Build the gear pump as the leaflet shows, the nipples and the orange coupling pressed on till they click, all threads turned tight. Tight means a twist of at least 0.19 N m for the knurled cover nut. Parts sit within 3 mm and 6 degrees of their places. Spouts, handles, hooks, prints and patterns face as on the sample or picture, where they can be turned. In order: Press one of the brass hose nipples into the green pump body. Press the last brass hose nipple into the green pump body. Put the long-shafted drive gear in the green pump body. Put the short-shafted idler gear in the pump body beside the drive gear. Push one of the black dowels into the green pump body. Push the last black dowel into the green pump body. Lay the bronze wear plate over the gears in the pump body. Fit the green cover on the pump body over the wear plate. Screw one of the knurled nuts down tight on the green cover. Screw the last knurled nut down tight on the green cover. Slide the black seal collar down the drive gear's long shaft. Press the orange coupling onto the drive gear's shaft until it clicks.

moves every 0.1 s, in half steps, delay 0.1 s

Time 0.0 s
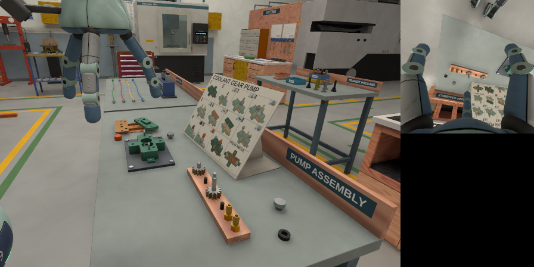C521 R465523339501600500487500599142t500418647i571541647m429541647e379442338

hold
R500496500
R500492500
R500488500
R500488500
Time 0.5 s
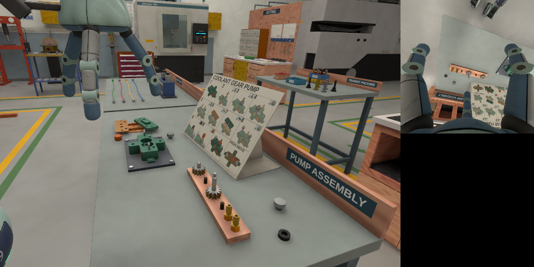C521 R465522339501600500487500599142t500418647i571541647m429541647e379442338

R500492500
R500496500
hold
hold
B501501502
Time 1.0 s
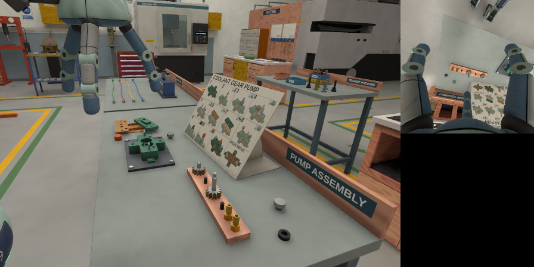C521 R465520339501600500487500599142t500418647i571541647m429541647e379442338

B508506512
B518514528
B528522544
B534528553
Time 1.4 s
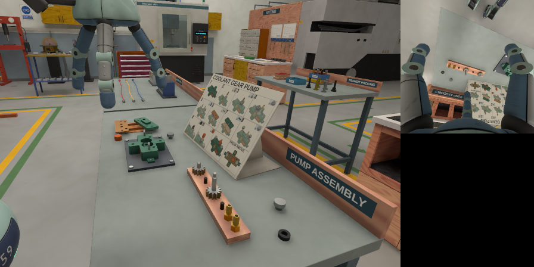C521 R470520352501600500479500598142t500418647i571541647m429541647e385442344

B534528553
B528523544
B517514527
hold
